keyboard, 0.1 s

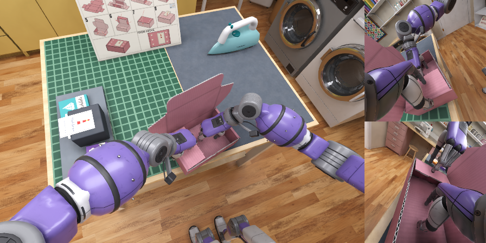R 147 702 270, 0 100 0, -98 0 -22, 28, tips 15 17 124, 15 77 125, 6 44 74, -10 40 66. L 42 626 189, 0 100 0, -79 0 -61, 28, tips 15 -17 125, 15 -76 125, 6 -44 74, -10 -40 66. Base. Camera 719, 6 90 44, 100 -6 0

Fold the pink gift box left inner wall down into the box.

R> z5 L> f9 w1 e2 x10 index 0 5 0
